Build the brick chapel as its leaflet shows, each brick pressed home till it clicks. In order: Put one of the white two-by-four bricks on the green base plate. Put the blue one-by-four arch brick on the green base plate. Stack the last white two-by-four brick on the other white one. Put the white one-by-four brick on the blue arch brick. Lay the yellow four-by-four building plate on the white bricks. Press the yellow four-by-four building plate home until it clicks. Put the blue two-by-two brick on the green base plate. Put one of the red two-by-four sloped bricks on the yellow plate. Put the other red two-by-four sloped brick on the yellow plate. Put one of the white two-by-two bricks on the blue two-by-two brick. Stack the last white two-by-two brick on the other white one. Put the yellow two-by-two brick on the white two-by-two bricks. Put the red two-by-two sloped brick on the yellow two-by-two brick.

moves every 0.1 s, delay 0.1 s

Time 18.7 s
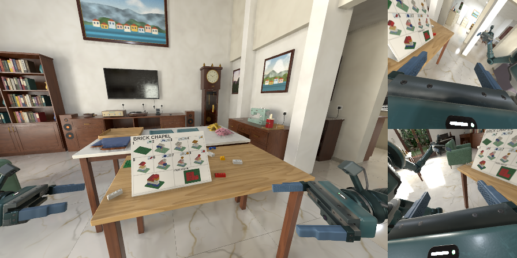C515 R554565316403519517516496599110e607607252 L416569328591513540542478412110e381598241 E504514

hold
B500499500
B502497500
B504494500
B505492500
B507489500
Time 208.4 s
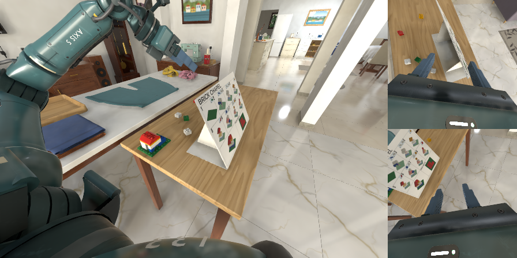C538 R623523288504564577600500494045e628540192 L507523365569564535545500411077e410529326 E534537

hold
hold
hold
hold
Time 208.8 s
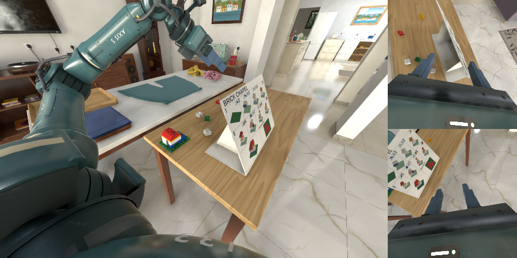C538 R628523278510564576599500486045e625540182 L518523364571564529538500407077e418529333 E538537

hold
L499504503499500503476
L498509507498500506500
L496520515496500508500
L495530522496501509500
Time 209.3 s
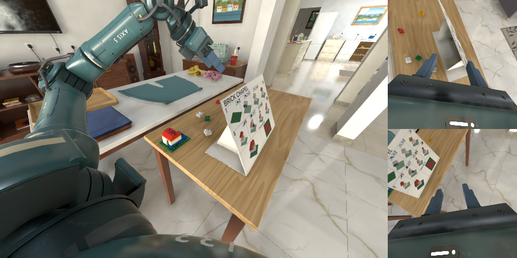C538 R628523278510564576599500486045e625540182 L517526366567569528538500407059e420529334 E538537

L494538527496500510500
L494542527495500511500
L494544523495500511500
L495546520495499511500
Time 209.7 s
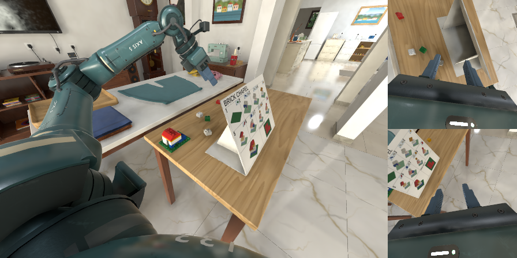C538 R628523278510564576599500486045e625540182 L515543378555581521537499407053e424532336 E538537

L496546516495498511500
L496548514495498512500e511503505
L498549511495498512500
L500548509495499512500
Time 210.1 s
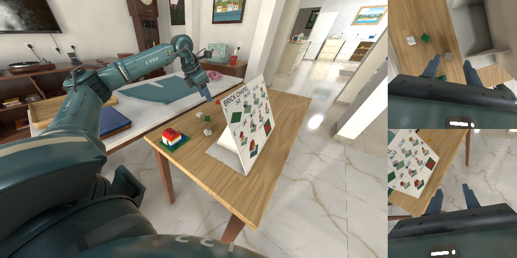C538 R628523278510564576599500486045e625540182 L513564385540590515540498408053e430534339 E538537

L503548505495500513500
L506549503495500513500
L508545500496501512500
L508541498497502511500
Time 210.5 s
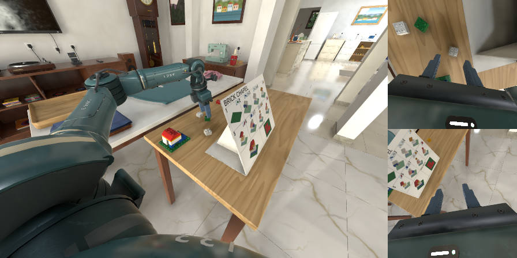C538 R628523278510564576599500486045e625540182 L515586387521597508540498409053e441538343 E538537

L506531498498501509500
L503522499498500506500
L500511500499500503500
L500503500
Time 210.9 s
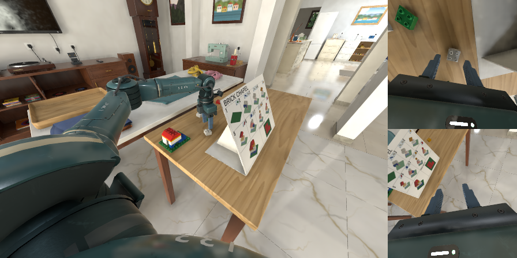C538 R628523278510564576599500486045e625540182 L517598386510599504539499408053e448541344 E538537

hold
hold
L501509499
L502518498
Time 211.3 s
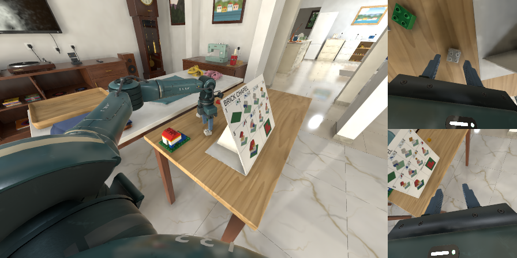C538 R628523278510564576599500486045e625540182 L517599386510599504539500408053e449542345 E538537

L502522498
L502520499
L500512500
L500504500
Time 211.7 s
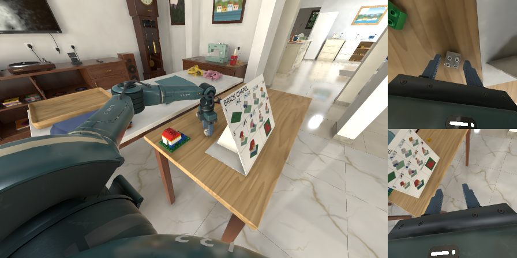C538 R628523278510564576599500486045e625540182 L518608386510599504539500408053e449545345 E538537

hold
L500500500500500500465
hold
hold
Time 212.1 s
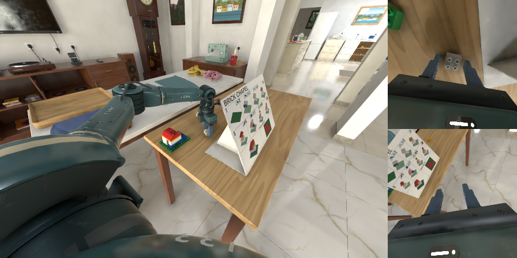C538 R628523278510564576599500486045e625540182 L518608386510599504539500408046e449545345 E538537

hold
hold
hold
hold
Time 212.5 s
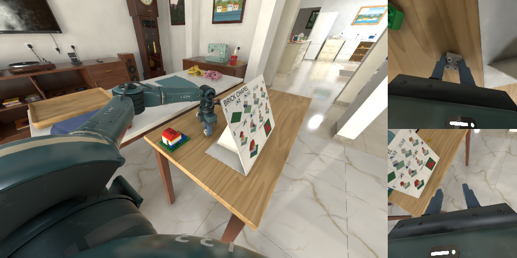C538 R628523278510564576599500486045e625540182 L518608386510599504539500408030e449545345 E538537

hold
L500492500
L499482500
L496473500500497500500e495486499
L490468499500494500500
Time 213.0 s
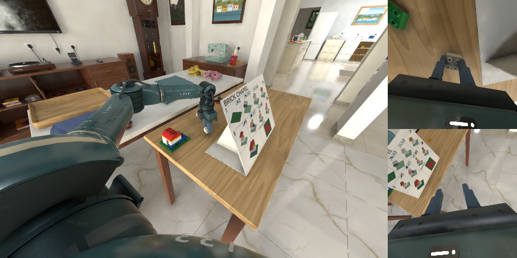C538 R628523278510564576599500486045e625540182 L517601386510599504541500409030e448542344 E538537

L477470495500490500500
L466474491500487500500
L461476487499485500500
L461477484499485500500
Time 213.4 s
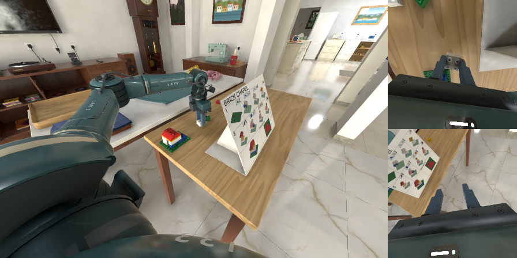C538 R628523278510564576599500486045e625540182 L504589382509599506557500418030e434537341 E538537

L463479485499486500500
L466482488499487501500
L472493492499490501500
L480505495499493501500
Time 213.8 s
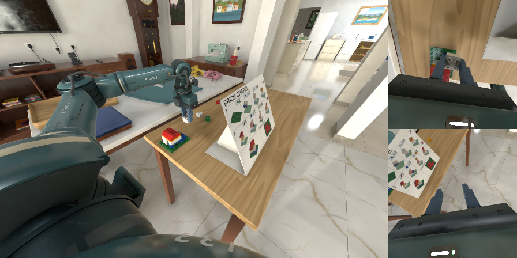C538 R628523278510564576599500486045e625540182 L489582376508599507572499430030e421537335 E538537

L489514498500496501500
L495516500500497501500
L498511500
hold
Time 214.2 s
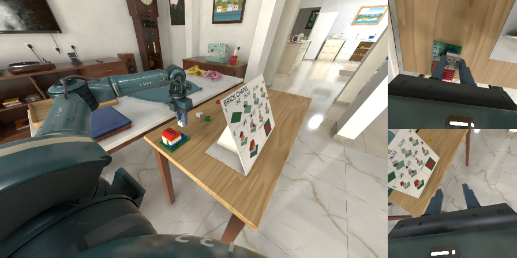C538 R628523278510564576599500486045e625540182 L486588376506600507575500434030e418539334 E538537

hold
hold
L499506497501500499500
L497512494
L496518494
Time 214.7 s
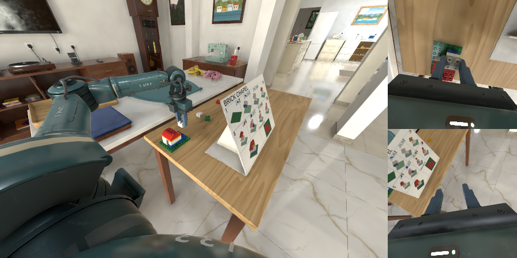C538 R628523278510564576599500486045e625540182 L485589375507599508575500434030e417540333 E538537

L498522497500500499500
L499520498
L499516498
L499509499
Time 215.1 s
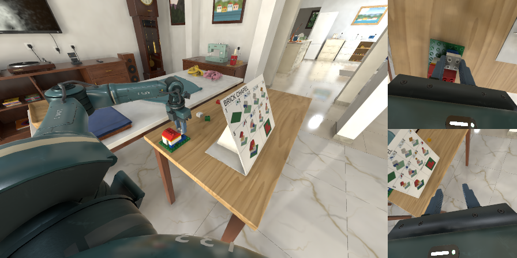C538 R628523278510564576599500486045e625540182 L485598373508599508575499434030e415542332 E538537

hold
hold
hold
L500501500
L499502500501500500500
